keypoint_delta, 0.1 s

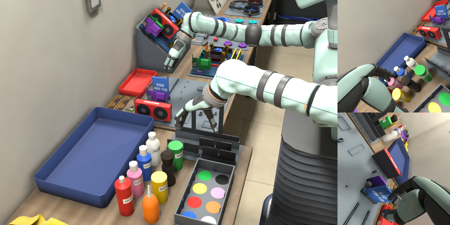R -19 715 1308, -30 94 17, -55 -3 -83, 20, tips 13 23 104, 18 55 105, 4 55 105. L 55 608 770, 6 100 -2, 94 -6 -33, 81, tips 13 10 103, 18 -89 104, 3 -90 105. Base. Camera 841, -2 58 81, 100 4 0

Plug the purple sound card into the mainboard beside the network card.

R483501453492492518496498505t500500500i500500500m500500500 L500500500 B500500500
